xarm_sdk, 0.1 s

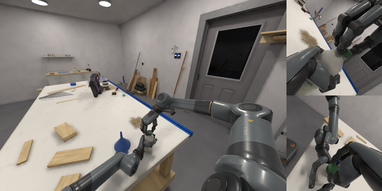R 467 -353 157, 0 -1 -100, 19 98 -1, 24, tips 16 26 123, 25 67 125, 6 66 125, -14 59 121. L 455 -392 83, -27 -96 -9, -96 27 1, 16, tips 19 -36 119, 26 -68 121, 6 -69 122, -15 -73 121. Camera 123 -54 597, 74 -54 -40, -59 -81 0
right.set_servo_cartesian([467.0, -353.1, 157.5, -179.5, 0.1, 169.3])
right.set_gripper_position(213)
right.move_thumb(15.7, 25.7, 123.5)
right.move_index(25.3, 66.9, 125.1)
right.move_middle(5.6, 65.6, 124.6)
right.move_ring(-13.7, 59.2, 121.4)
left.set_servo_cartesian([454.8, -392.1, 83.5, 174.4, -84.6, -99.9])
left.set_gripper_position(145)
left.move_thumb(19.5, -35.6, 118.7)
left.move_index(25.5, -68.2, 121.3)
left.move_middle(5.6, -68.8, 121.7)
left.move_ring(-14.9, -72.9, 120.7)

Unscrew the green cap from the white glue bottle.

right.set_servo_cartesian([467.7, -354.1, 155.3, -179.0, -0.9, 194.3])
right.set_gripper_position(84)
right.move_thumb(19.1, 46.7, 117.5)
right.move_index(24.4, 51.5, 120.2)
right.move_middle(5.6, 59.2, 122.4)
right.move_ring(-13.2, 59.2, 121.4)
left.set_servo_cartesian([455.3, -390.5, 75.6, 175.2, -85.2, -100.7])
left.set_gripper_position(13)
left.move_thumb(22.9, -68.4, 102.8)
left.move_index(23.7, -49.4, 117.0)
left.move_middle(5.6, -68.2, 121.5)
left.move_ring(-14.8, -72.9, 120.7)
